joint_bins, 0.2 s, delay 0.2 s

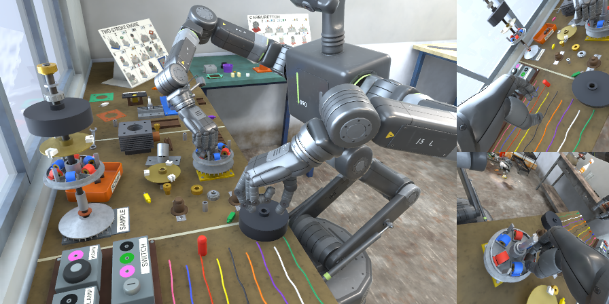R joints 127 21 -123 88 -24 56 99, 469 -13 81, 0 0 -100, -46 89 0, 4, tips 15 32 124, 16 59 125, 7 44 71, -10 40 63, -21 39 57. L joints 135 75 -109 97 112 -67 -19, 507 368 175, 0 0 -100, -77 64 0, 34, tips 15 -22 125, 24 -71 126, 6 -71 125, -10 -41 66, -21 -39 60. Torso joints 164. Base. Camera 779 758 555, -39 -78 -50, -90 44 1

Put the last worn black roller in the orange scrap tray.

130 128 129 128 129 130 129 0 128 128 128 128 128 128 128 128 127 128 128 126 128 128 127 128 128 128 128 128 128 128 90 128 128 128 128 128 128 128 128 128 128 128 128 128 128 128 128 128 128 128
